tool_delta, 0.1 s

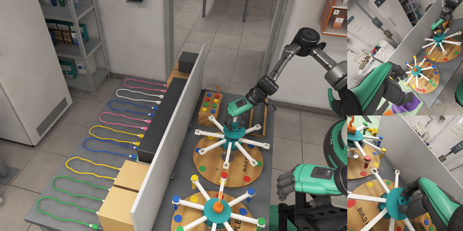R 245 830 812, 0 100 1, -99 0 -14, 18, tips 15 26 124, 24 61 126, 6 58 125, -10 43 56, -22 42 51. L 303 606 361, 0 100 0, 79 0 -61, 46, tips 15 -16 125, 21 -77 126, 4 -77 125, -12 -78 122, -28 -80 109. Base. Camera 1023, 0 68 73, 100 1 0

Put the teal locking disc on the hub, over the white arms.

R507502506500500500485t502521493i498488496m499490495r500500500l501500500 L501500500500500500501t500500500i500500500m500501500r500500500l500499500 B500500500
